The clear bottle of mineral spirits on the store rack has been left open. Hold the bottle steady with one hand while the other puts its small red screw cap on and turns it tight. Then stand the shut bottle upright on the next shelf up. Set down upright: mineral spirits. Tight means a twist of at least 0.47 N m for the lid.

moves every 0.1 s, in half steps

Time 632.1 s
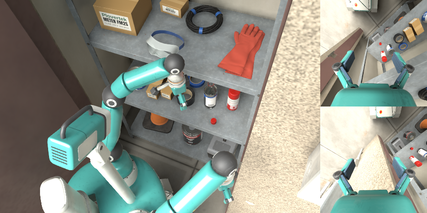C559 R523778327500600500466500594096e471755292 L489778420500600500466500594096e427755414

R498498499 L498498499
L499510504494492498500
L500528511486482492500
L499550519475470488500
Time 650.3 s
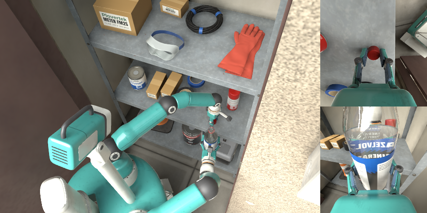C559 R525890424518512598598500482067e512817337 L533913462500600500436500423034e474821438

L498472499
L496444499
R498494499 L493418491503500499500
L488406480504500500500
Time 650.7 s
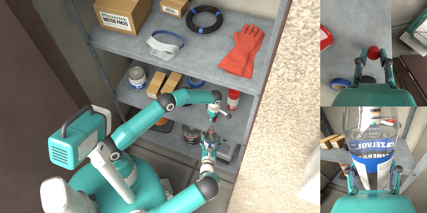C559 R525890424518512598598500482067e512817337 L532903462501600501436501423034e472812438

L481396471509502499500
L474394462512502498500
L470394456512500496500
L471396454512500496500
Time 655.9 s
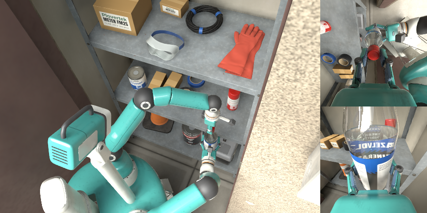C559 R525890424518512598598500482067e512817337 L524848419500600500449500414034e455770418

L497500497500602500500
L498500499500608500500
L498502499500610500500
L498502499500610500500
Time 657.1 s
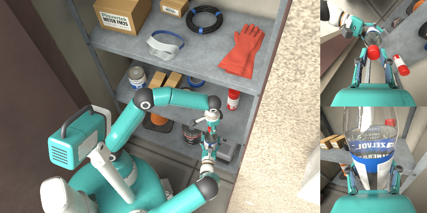C559 R525890424518512598598500482067e512817337 L524849419500600500482500598034e455770418

L498500499500610500500
L498502499498610499500
L499502497498610499500
L499500497500610500500
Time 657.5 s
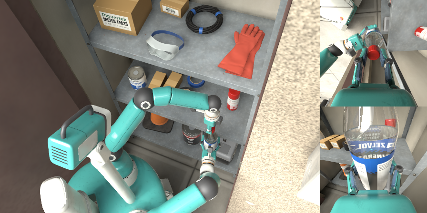C559 R525890424518512598598501482067e512817337 L524849419500600500560500580034e455771418

R498492499500500500492 L499500497500608500500
L499502497500604500500
L499502497500598500500
R500494500498500499504 L499502497498584499500
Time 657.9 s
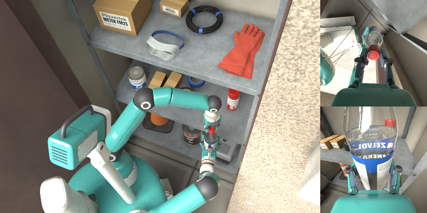C559 R525890424518511598598501482065e512817337 L524849419499600500599500515034e455771418

L499502497498572499500
R497494501500498500504 L496500499500562500500
L497500497500554500500
L499498497500544500500
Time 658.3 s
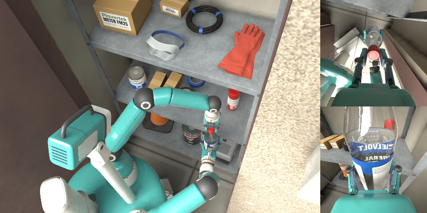C559 R525890424519512598598500481064e512817338 L524850419500600500596500471034e455771418

L498498499500536500500
L497496501500524500500
hold
R496494499500494500500 L498496499
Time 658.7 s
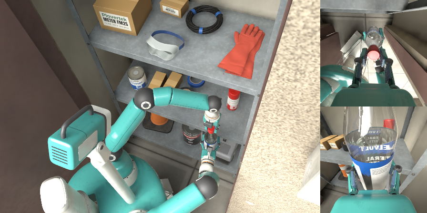C559 R525890424520512597598500480064e511817338 L524850419500600500590500457034e455771418

hold
L498496499501508498500
hold
R496496499 L498498499500504500516
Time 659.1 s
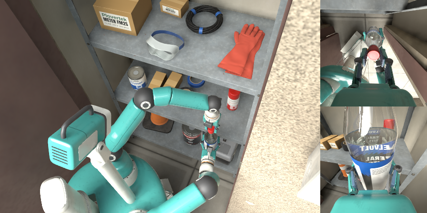C559 R525890424520512597598500480064e511816338 L524850419500600500590500456034e455771418

hold
hold
hold
hold
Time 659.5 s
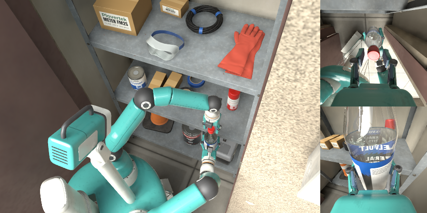C559 R525890424517512598598500483064e512817337 L524850419500600500589500455050e455771418

hold
L498482499500498500500
L498456499500496500500
L482440497500486506506
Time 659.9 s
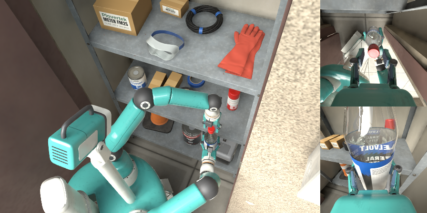C559 R525890424517512598598500482064e512817337 L524846419500600500590500456050e454770418

L454438492501468520500
L431452490502454533520
L421474488504444540500
L419494487507440543528
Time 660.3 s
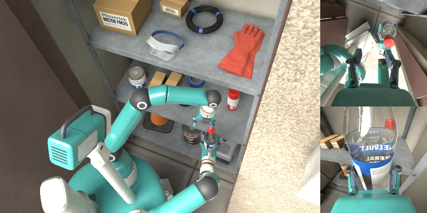C559 R525890424517512598598500482064e512817337 L511836417479598498597520486069e452768417

L421508488506440545500
L429518489505438547517
L437528490505438547500
L447534492502440548500
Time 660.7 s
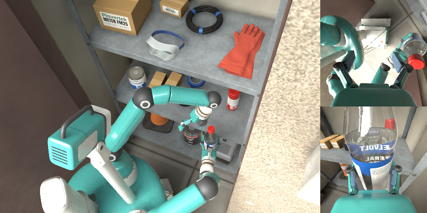C559 R525890424517512598598500482064e512817337 L498839415454588487584548525094e455771420

L457536496501442546500
L468536500499442545500
L477536504499442545500
L486538509500442543500
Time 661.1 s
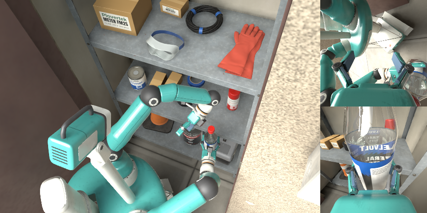C559 R525890424517512598598500482064e512817337 L489849415437566459538572558096e461781428

L492538514499440540500
L499534519497440540500
L506530524497442540500
L511526526497442540500
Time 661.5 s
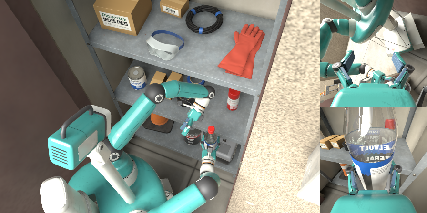C559 R525890424517512598598500482064e512817337 L489857419444545431486577562096e462795439

L514522529497440540500
L518520535497440540500
L524518537497440540500
L530516538497442542500
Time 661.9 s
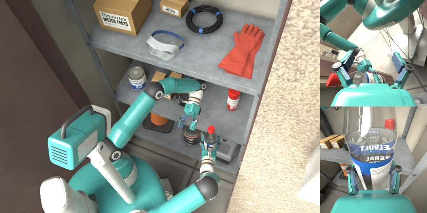C559 R525890424517512598598500482064e512817337 L494862427470530409438566542096e458806450

L535516535496442543500
L541520531495442545500
L548524525497444546500
L553526519495448545500
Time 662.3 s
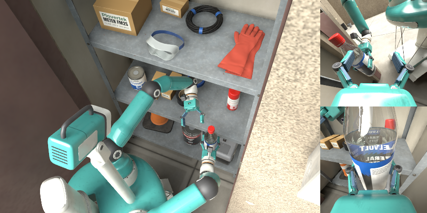C559 R525890424517512598598500482064e512817337 L503867434503522402408540506096e454813456

L552524510494454543500
L548524504495460539500
L543520500496466533500
L536516497496474526500
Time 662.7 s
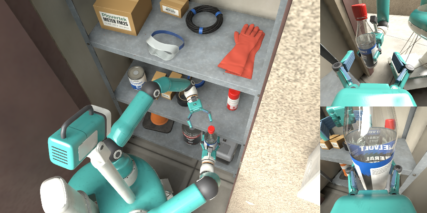C559 R525890424517512598598500482064e512817337 L514873436526522406404510476096e454815457

L527512496499480519500
L517506496499488513500
L505500498
L501498498500498500500
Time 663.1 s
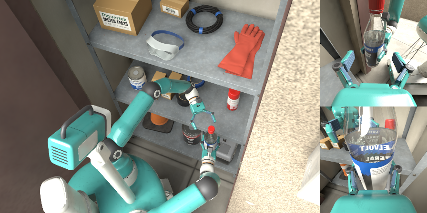C559 R525890424517512598598500482064e512817337 L519875435533523408406500466096e454816456

L498496499
hold
hold
hold
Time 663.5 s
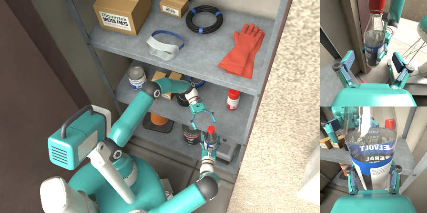C559 R525890424517512598598500482064e512817337 L519875435533523409406500466096e454815456

hold
L504496480
L512496459
L518498445
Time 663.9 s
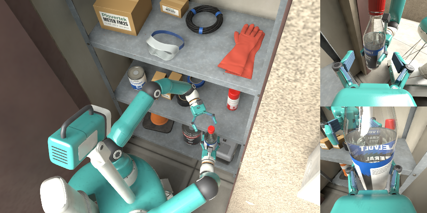C559 R525890424517512598598500482064e512817337 L520875431533523409406500466096e455814455

L518498438
L518498443
L515496452
L510496463
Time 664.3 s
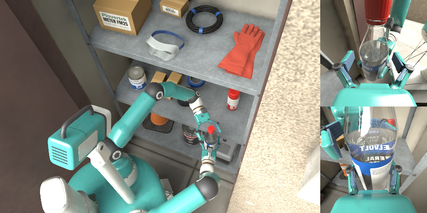C559 R525890424517512598598500482064e512817337 L524876420533523409406500466096e459810451

L507496472
L504496484
hold
hold
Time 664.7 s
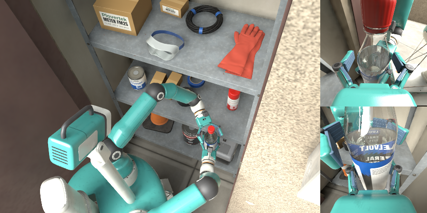C559 R525890424517512598598500482064e512817337 L526875415533523409406500466096e460809450

L497498501500500500468
hold
hold
hold
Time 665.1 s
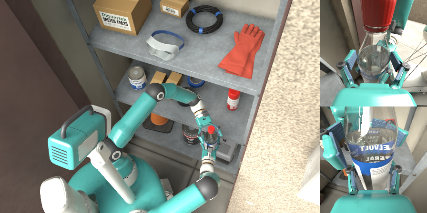C559 R525890424517512598598500482064e512817337 L525876415533523409406500466082e460809450

hold
hold
hold
hold
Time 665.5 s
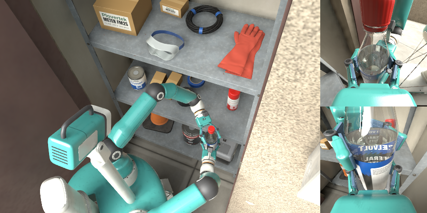C559 R525890424517512598598500482064e512817337 L525876415533523409406500466067e460809450

R498494499500500500532 L501496498500500500497
L501496498500500500497
hold
L498496499
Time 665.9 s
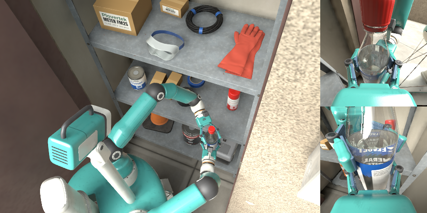C559 R525889424517512598598501483072e512817337 L526876415533524409406500466067e460810450

hold
hold
hold
hold
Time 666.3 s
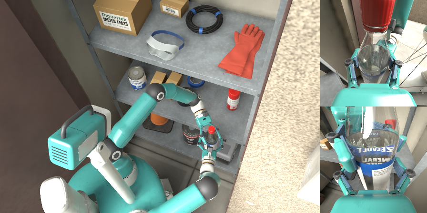C559 R525889424517512598598501482096e512817337 L526876415533523409406500466067e460810450

R495498485
R490498460
R488496433
R483496412 L498494499
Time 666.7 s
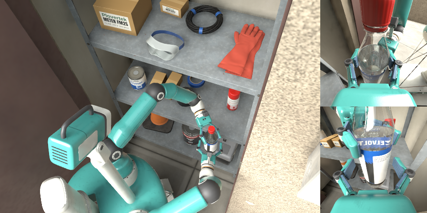C559 R524889415518512598598501482096e514815332 L526876415533523409406500466067e460810450

R476506407 L494480498500496500500
R471522415 L491458494500492500500
R467530431 L488430493501486498500
R468532444 L484406492500480500500
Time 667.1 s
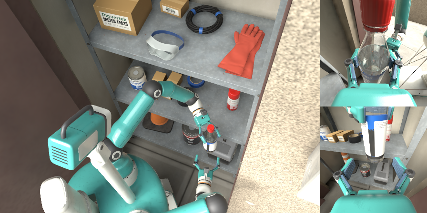C559 R518894397518512598598501482096e520819319 L524868414539523411408500460067e456801449

R474526457 L480390490500476500500
R480520469 L477380489500474500500
R487512480 L477376493500474500500
R493504491 L477376498500476500500
